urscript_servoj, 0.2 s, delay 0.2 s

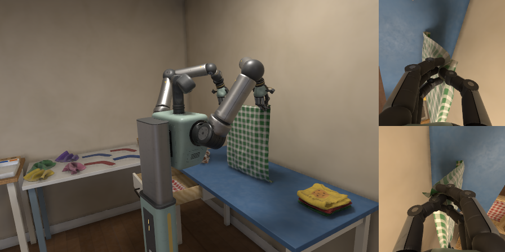R joints 156 24 -124 92 -73 38 -26, 572 -160 1343, 39 3 -92, -92 1 -39, 0, tips 0 0 141, 23 -3 142, 0 14 149, -23 -5 141. L joints 153 25 -121 94 -74 35 -24, 570 155 1326, 39 -3 -92, 92 2 39, 0, tips 0 4 142, 23 -4 144, 0 -13 147, -23 -2 143. Torso joints 752. Base. Camera -669 -1098 1559, 57 80 -21, 81 -59 -5
servoj([2.7150, 0.4158, -2.1613, 1.6063, -1.2696, 0.6679, -0.4579]) # right
rq_move(255) # right
set_thumb([0.000, 0.000, 0.141]) # right
set_index([0.023, -0.003, 0.142]) # right
set_middle([0.000, 0.014, 0.149]) # right
set_ring([-0.023, -0.005, 0.141]) # right
servoj([2.6690, 0.4441, -2.1081, 1.6463, -1.2877, 0.6147, -0.4219]) # left
rq_move(255) # left
set_thumb([0.000, 0.004, 0.142]) # left
set_index([0.023, -0.004, 0.144]) # left
set_middle([0.000, -0.013, 0.147]) # left
set_ring([-0.023, -0.002, 0.143]) # left
set_torso([0.752])
set_base([0.000, 0.000, 0.0000])

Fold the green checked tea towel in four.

servoj([2.7173, 0.4851, -2.1257, 1.7747, -1.2774, 0.6819, -0.3558]) # right
set_thumb([0.000, 0.014, 0.132]) # right
set_index([0.023, -0.005, 0.141]) # right
set_middle([0.000, -0.005, 0.141]) # right
servoj([2.6567, 0.5159, -2.0660, 1.8077, -1.3050, 0.6261, -0.3316]) # left
set_thumb([0.000, -0.011, 0.133]) # left
set_index([0.023, 0.001, 0.142]) # left
set_middle([0.000, 0.003, 0.141]) # left
set_ring([-0.023, 0.002, 0.141]) # left
set_base([0.000, 0.000, 0.0002])
